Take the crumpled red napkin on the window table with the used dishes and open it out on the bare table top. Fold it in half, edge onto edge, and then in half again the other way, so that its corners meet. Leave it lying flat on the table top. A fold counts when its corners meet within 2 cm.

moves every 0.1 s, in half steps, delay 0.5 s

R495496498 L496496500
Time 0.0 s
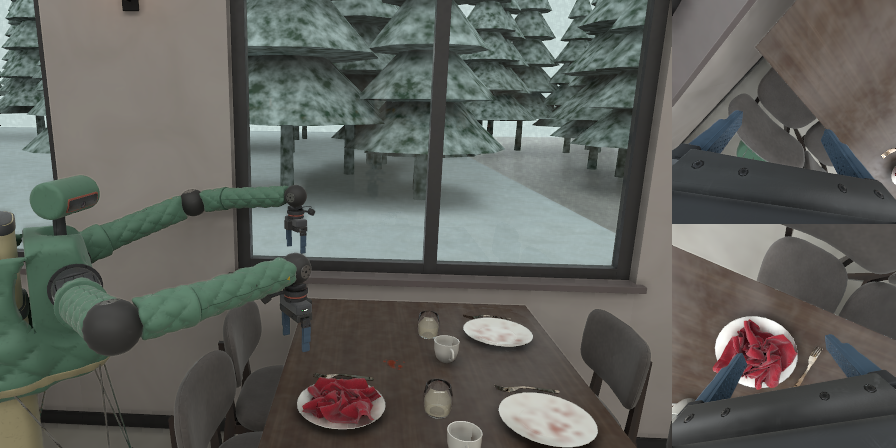C513 R471667592500600500449500586110e380615503 L460645756500600500551500414110e343606804

hold
R496496497
R497498495
R500498491 L498498501
R500498488502500499500
R502498487
R503500485502498499500
R505500484
R506502481502498499500
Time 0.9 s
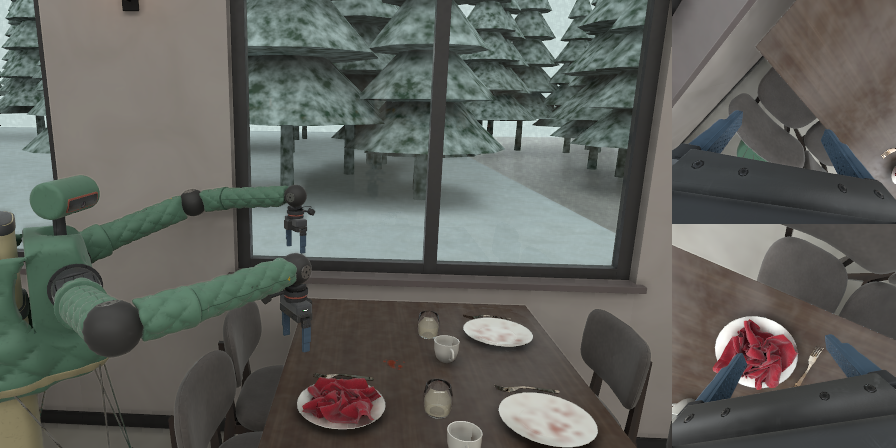C513 R471667591500600500448500586110e380616503 L460645756500600500551500414110e343606804

R507502480503498501500
R509504479503498501500e509528500
R511506478502496499500e511540499
R513508477502496499500e511540499
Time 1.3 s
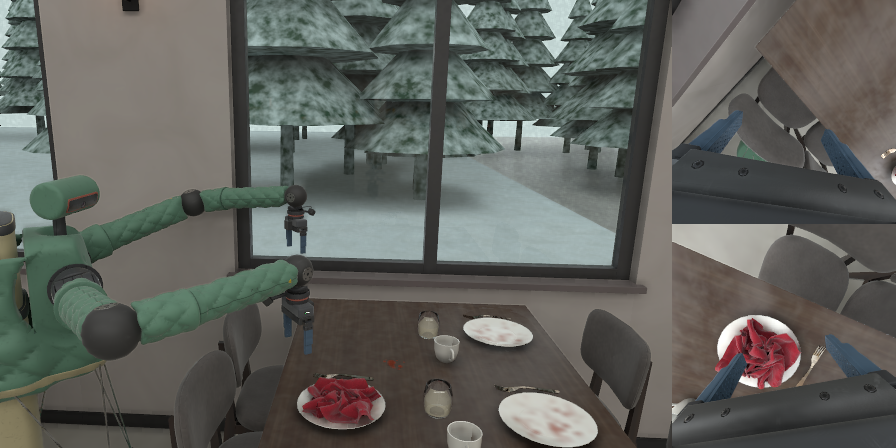C513 R473667588500600502448499585110e379617502 L460645756500600500551500414110e343606804

R513508477503496501500e514544501
R513510477503496501500e517554502
R515510478503496501500e517558502
R516512480504494500500e521562505
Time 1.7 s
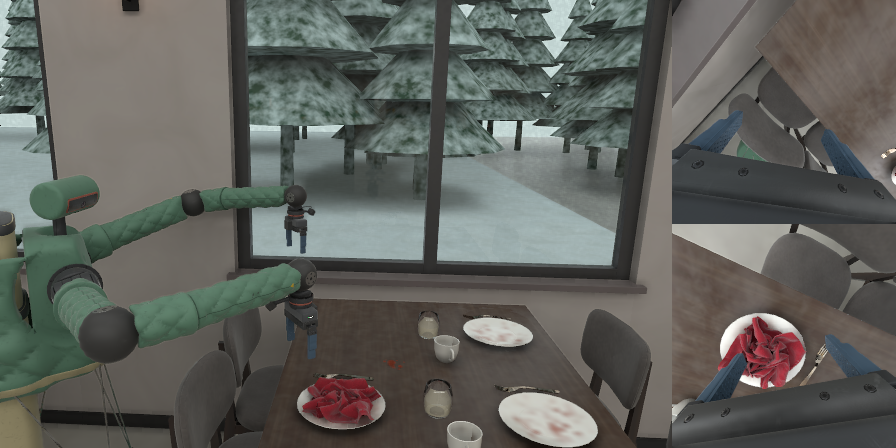C513 R476669584500600504446497584110e378620501 L460645756500600500551500414110e343606804

R516514480504494500500e521568505
R517514481502494499500e521574505
R519516485502492499500e526572511
R523516487504492500500e529568511
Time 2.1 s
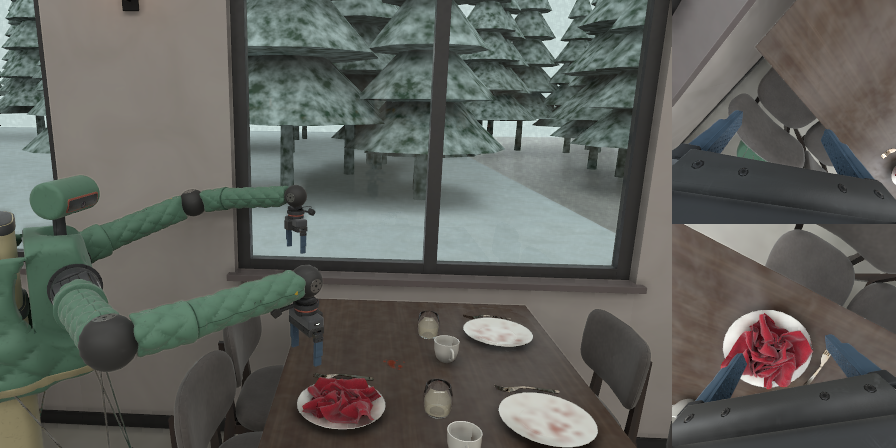C513 R480672579499600506444495583110e379624501 L460645756500600500551500414110e343606804

R521518488503492501500
R523516492503490501500
R522520495503490501500
R523518496504488500500e532556521 Le514510488
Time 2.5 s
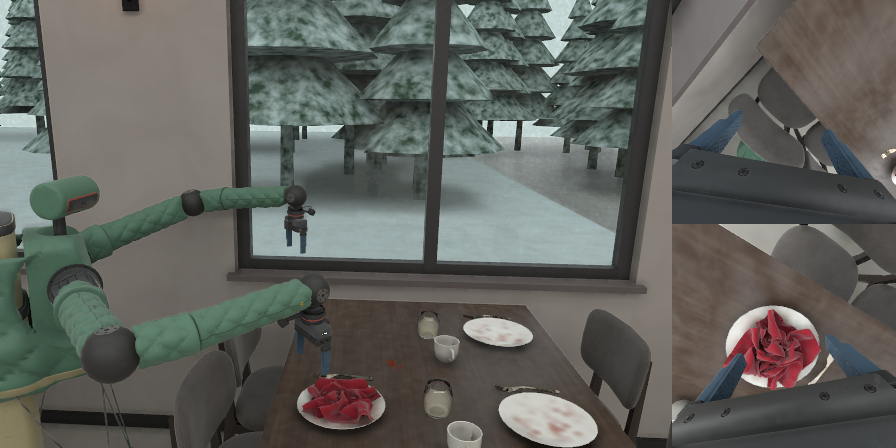C513 R485675575499600508440492580110e380632501 L460645756500600500551500414110e343606804

R525516500504488498500e534552525
R528514505502486499500e541552530
R527516508503486501500e541548532
R527510512502486499500e542542534
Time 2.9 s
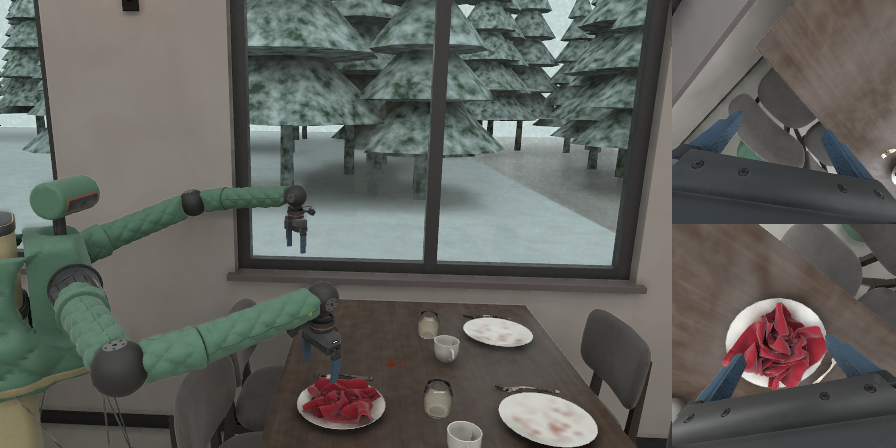C513 R490680573497599511435489575110e384641503 L460645756500600500551500414110e343606804

R527510512500488500500e540538535
R529506516500486500500e542536539 L496496500
R528504519502486499500e542528539
R528502521501486497500e543526540
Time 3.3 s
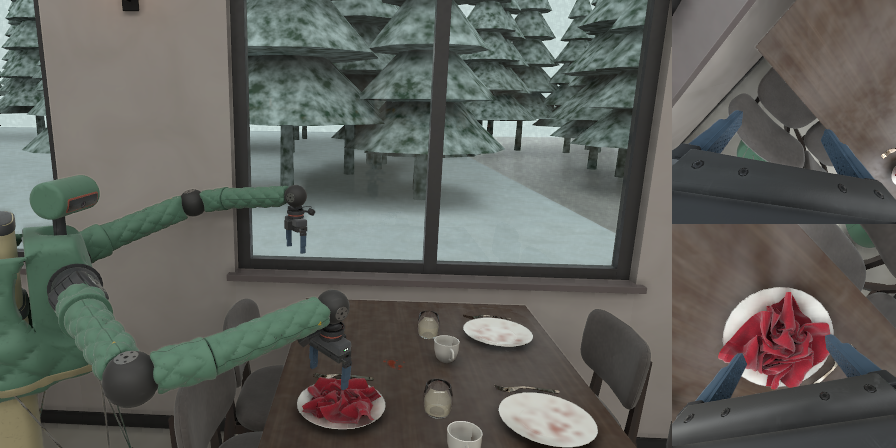C513 R497684573495599513428488568110e389647506 L460645756500600500551500414110e343606804

R529498523499484498500e545520544
R529496523499484498500e545512544
R530494525499484498500e543512545
R527492524497486499500e544508547
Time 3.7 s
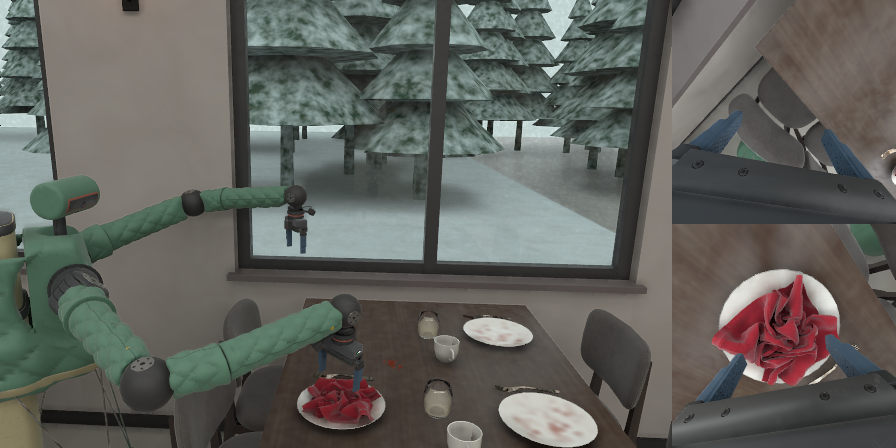C513 R503687576494599514421487560110e396652512 L460645756500600500551500414110e343606804

R527490524497484499500e545504548
R526488522497484499500e538502545
R522488520498484501500e538498545
R521488518499484503500e539496547
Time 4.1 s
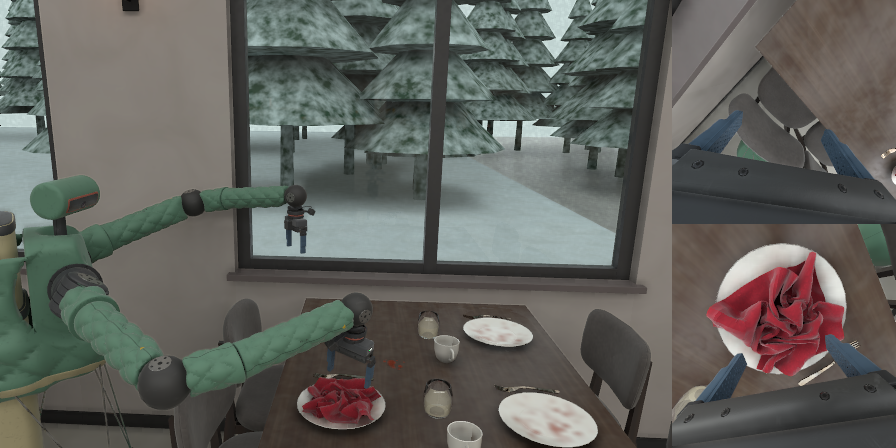C513 R510688581493599513415487551110e403654519 L460645756500600500551500414110e343606804

R520488516499484503500e536492544
R518488515497484504500e534494545
R516484512497486504500e534494545
R516486509497486504500e530486543
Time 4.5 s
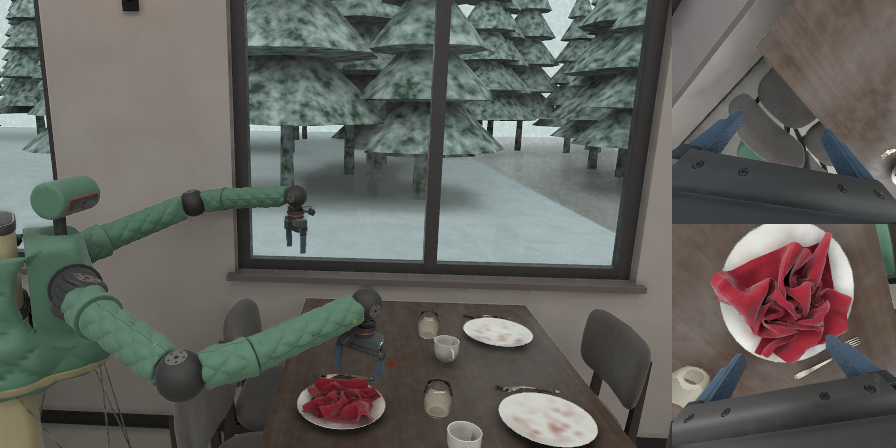C513 R517686586491599510409488541110e410652526 L460645756500600500551500414110e343606804

R515486506499486503500e528484539
R512482505499486503500e528484539
R511482503497488504500e527488540
R510482506497488504500e524488539
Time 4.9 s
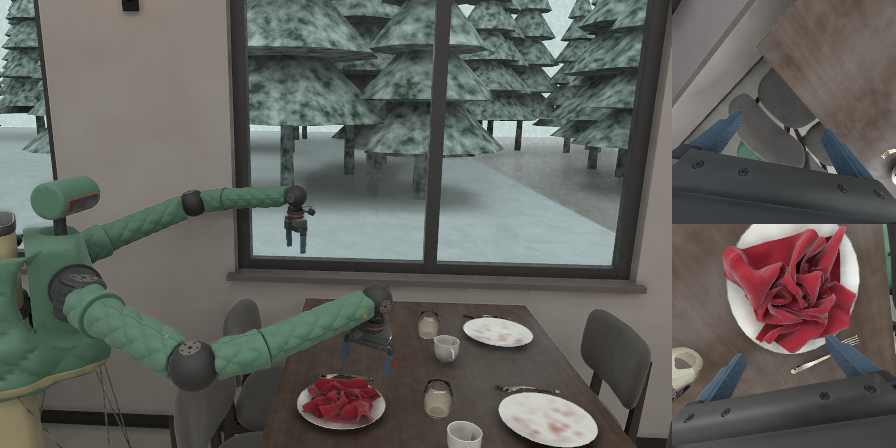C513 R521685589487599508406485530110e415650533 L460645756500600500551500414110e343606804

R510482501499490503500e525486537
R508480502499492503500e524488535
R505480502498492501500e522492536
R505482502498492501500e518494533
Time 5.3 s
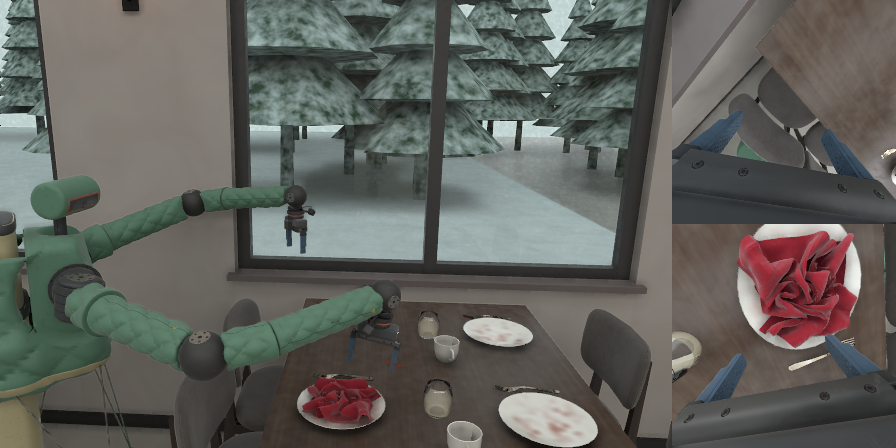C513 R525682591484598506403483520110e419645538 L460645756500600500551500414110e343606804

R504484500498494501500e517492532
R503484501500494500500e518488529
R502486499500496500500
R500486500500496500500
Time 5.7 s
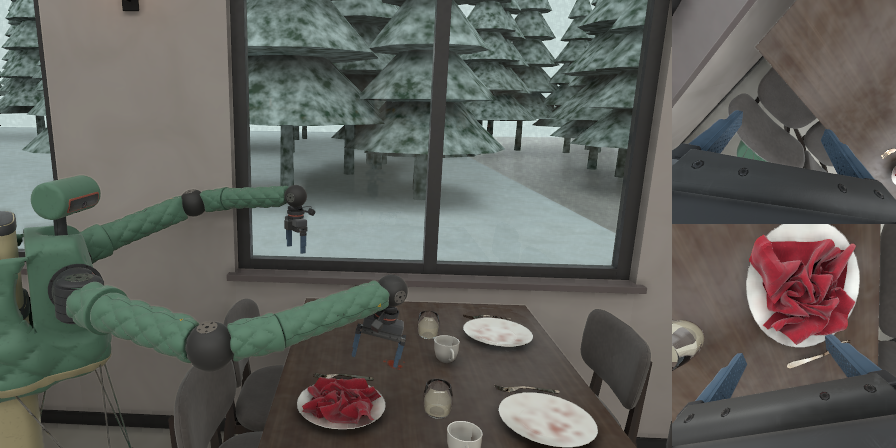C513 R528679591481598504403480513110e421642541 L460645756500600500551500414110e343606804

R498492501
R498492501
R498494501
hold
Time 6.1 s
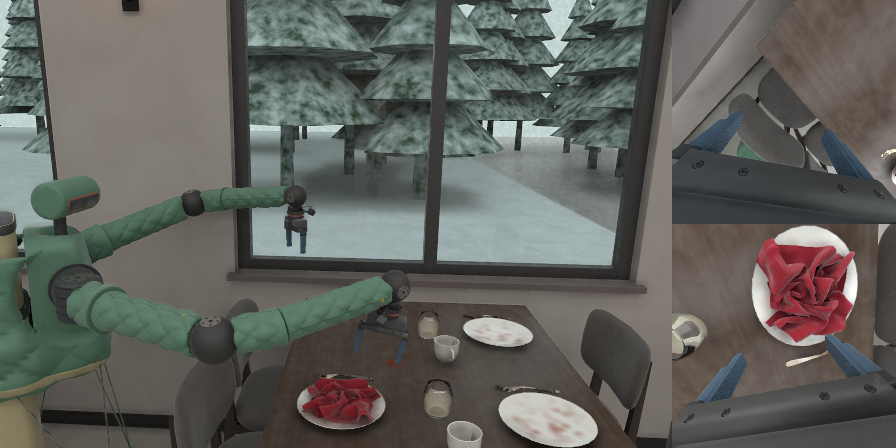C513 R529676591480598502402480508110e423639543 L460645756500600500551500414110e343606804

hold
hold
hold
hold
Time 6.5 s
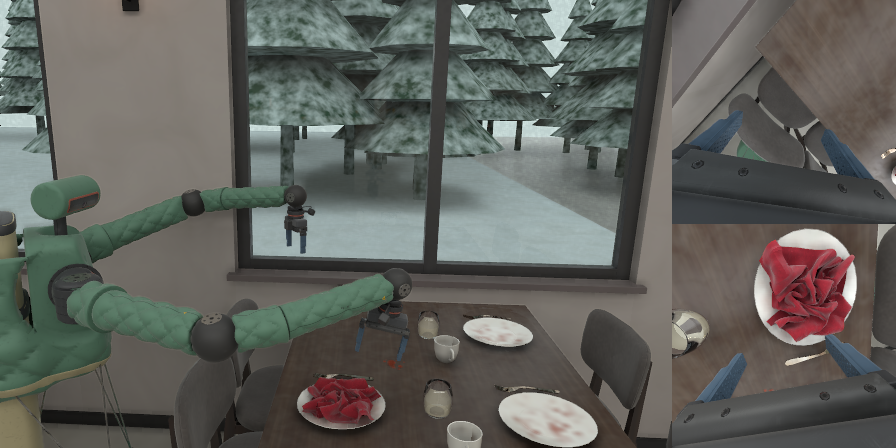C513 R530675591480598502402480507110e423639544 L460645756500600500551500414110e343606804

R494492501
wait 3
R497498499500498500460 L497502479496500497460
R496500497500496500460 L497510454493498495460
R496504497501494497460 L496518427491496491460e522526486
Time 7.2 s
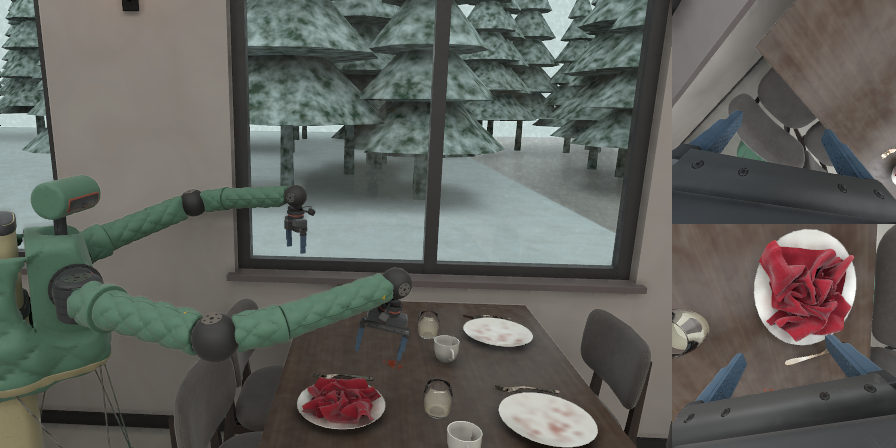C513 R529675591480598502402480507110e423639544 L460645756500600500551500414110e343606804

R495506496500492496460 L496522406487496489460e523524483
R497506495500492496460 L495526395484496488470
R497506495502492495470 L496526397484496488500
R498504496502492495500 L497526399484496488500
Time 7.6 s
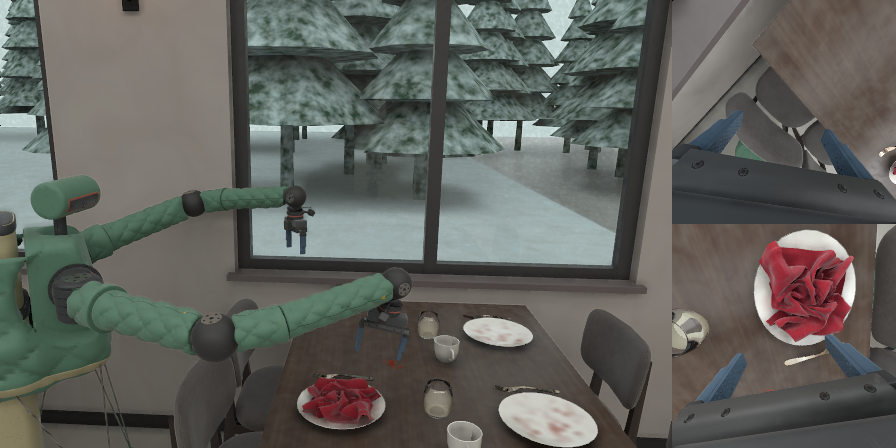C513 R529675591480598501402480506098e423639544 L460647751501600497552497415092e344607804

R497506495500492496500 L498526396484496488500e529532475
R497506495501492497500 L497526399484496488500
R495506496503492496500 L496524397484496488500
R495504496502492495500 L496524397484496488500
